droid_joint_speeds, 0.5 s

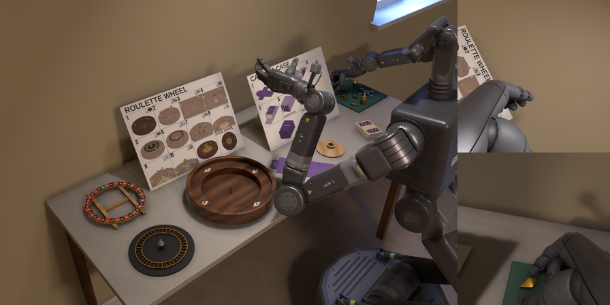R joints 106 65 -123 83 -90 22 -132, 605 -396 803, 14 42 -90, 95 -31 0, 13, tips 15 27 125, 15 66 126, 6 43 75, -10 40 66, -22 39 59. L joints 49 30 -4 142 21 -80 121, 486 197 1193, 69 -71 14, -72 -70 3, 96, tips 15 12 123, 21 -106 124, 4 -106 125, -13 -107 122, -28 -104 102. Torso joints 205. Base. Camera -305 1267 1824, 55 -58 -60, -73 -69 1

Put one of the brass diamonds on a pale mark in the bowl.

[0.00, 0.00, 0.00, -0.01, 0.01, 0.00, -0.01, 0.95, 0.000, 0.013, 0.000, -0.001, -0.011, -0.001, 0.000, 0.000, 0.000, 0.000, 0.000, 0.000, 0.000, 0.000, 0.000, 0.00, 0.00, 0.00, 0.00, 0.00, 0.00, 0.00, 0.00, 0.000, 0.000, 0.000, 0.000, 0.000, 0.000, 0.000, 0.000, 0.000, 0.000, 0.000, 0.000, 0.000, 0.000, 0.000, 0.000, 0.000, 0.000, 0.000]
